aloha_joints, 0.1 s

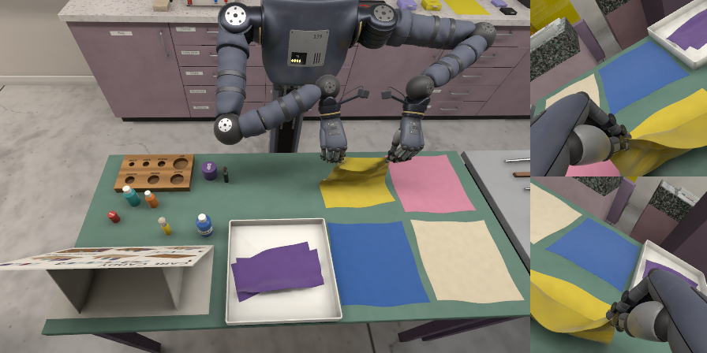R joints 59 8 -77 121 23 -107 94, 410 86 143, 4 19 -98, 100 0 4, 0, tips 14 49 124, 22 52 126, 3 45 124, -13 47 122, -28 49 109. L joints 70 85 -85 140 45 -54 72, 413 257 141, 3 -19 -98, -100 1 -3, 0, tips 16 -47 125, 23 -53 127, 3 -46 125, -13 -47 122, -27 -49 109. Torso joints 742. Base. Camera 978 -198 826, -59 6 -80, 6 100 3
[1.213, 1.484, -1.483, 2.448, 0.778, -0.950, 1.257, 0.00, 0.016, -0.047, 0.125, 0.023, -0.053, 0.127, 0.003, -0.046, 0.125, -0.013, -0.047, 0.122, -0.027, -0.049, 0.109, 1.022, 0.145, -1.351, 2.107, 0.402, -1.859, 1.636, 0.00, 0.014, 0.049, 0.124, 0.022, 0.052, 0.126, 0.003, 0.045, 0.124, -0.013, 0.047, 0.122, -0.028, 0.049, 0.109, 0.742, 0.000, 0.000, 0.000]

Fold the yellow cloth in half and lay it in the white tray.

[1.261, 1.475, -1.446, 2.425, 0.876, -0.978, 1.202, 0.00, 0.020, -0.085, 0.103, 0.018, -0.028, 0.114, 0.005, -0.035, 0.119, -0.013, -0.048, 0.122, -0.027, -0.049, 0.109, 1.108, 0.162, -1.346, 2.097, 0.492, -1.841, 1.659, 0.00, 0.020, 0.086, 0.102, 0.019, 0.028, 0.114, 0.005, 0.035, 0.118, -0.013, 0.047, 0.122, -0.028, 0.049, 0.109, 0.743, 0.000, 0.000, 0.000]
